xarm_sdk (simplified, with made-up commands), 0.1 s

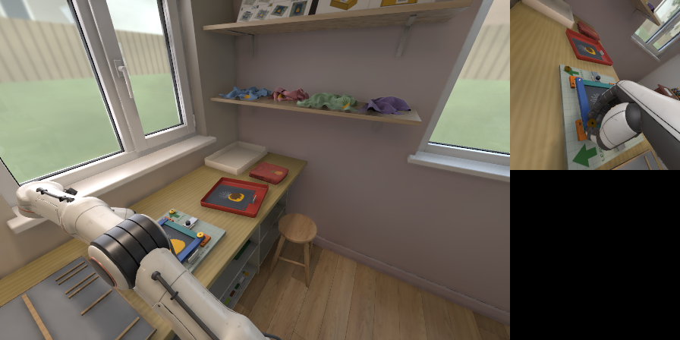R 696 97 865, -1 -1 -100, -31 -95 1, 16, tips 22 47 176, 34 85 178, 9 84 177, -15 61 80, -31 60 72. Base. Camera 10 96 1452, 64 -59 -49, -68 -73 0
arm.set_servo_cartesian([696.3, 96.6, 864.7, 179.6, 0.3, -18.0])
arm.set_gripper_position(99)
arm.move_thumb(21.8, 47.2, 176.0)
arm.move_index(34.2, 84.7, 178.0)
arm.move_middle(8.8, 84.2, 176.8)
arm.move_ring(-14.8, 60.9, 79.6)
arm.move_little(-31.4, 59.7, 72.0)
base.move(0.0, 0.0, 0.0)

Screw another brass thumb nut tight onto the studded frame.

arm.set_servo_cartesian([696.5, 96.7, 865.7, 179.5, 0.3, -18.0])
arm.set_gripper_position(6)
arm.move_thumb(24.5, 63.0, 171.1)
arm.move_index(32.6, 75.6, 175.2)
arm.move_middle(8.6, 78.0, 174.1)
arm.move_ring(-15.1, 61.3, 79.5)
arm.move_little(-30.6, 59.3, 71.7)
base.move(-0.1, 0.1, 0.0)
